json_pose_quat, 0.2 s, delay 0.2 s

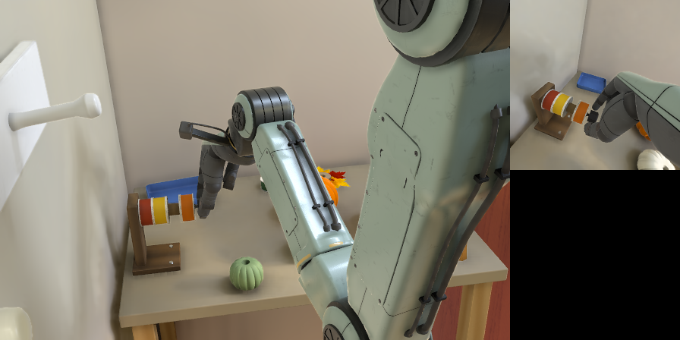R 628 -48 116, 20 28 -94, 89 -45 5, 18, tips 19 30 148, 20 82 150, 8 53 89, -14 49 79. Camera -188 354 613, 76 -48 -44, -55 -83 -5
{"arm": {"position": [0.628, -0.048, 0.116], "rotation": [0.069, -0.836, -0.521, -0.160], "gripper": 0.018, "thumb": [0.019, 0.030, 0.148], "index": [0.020, 0.082, 0.150], "middle": [0.008, 0.053, 0.089], "ring": [-0.014, 0.049, 0.079]}}

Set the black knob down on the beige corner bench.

{"arm": {"position": [0.630, -0.050, 0.114], "rotation": [0.180, -0.838, -0.498, -0.135], "gripper": 0.017, "thumb": [0.019, 0.032, 0.148], "index": [0.020, 0.080, 0.150], "middle": [0.007, 0.053, 0.089]}}
